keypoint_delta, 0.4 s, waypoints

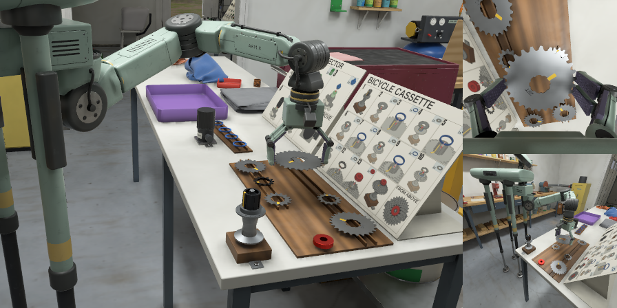R 176 416 1006, 1 100 0, -100 1 -5, 115. Base. Camera 1322, 2 37 93, 100 -5 0

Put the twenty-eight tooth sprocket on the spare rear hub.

R436448376490501473507500530 B500500500
